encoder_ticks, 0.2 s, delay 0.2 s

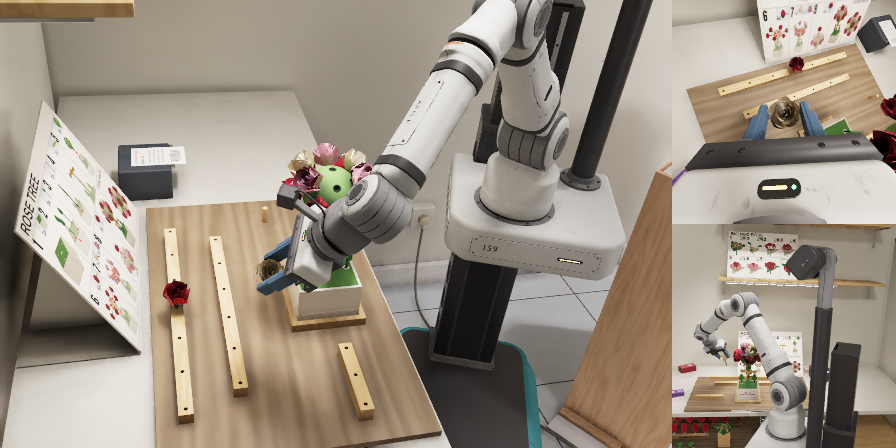R joints 26 36 90 -51 58 85, 545 -402 209, -19 -65 -74, -96 -4 28, 45. Torso joints 487. Base. Camera 1344 -227 870, -82 -9 -57, -16 98 8
2345,2454,3074,1464,2709,3020,45,487,0,0,2048

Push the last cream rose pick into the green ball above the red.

2269,2371,3080,1464,2880,2830,35,487,0,0,2048
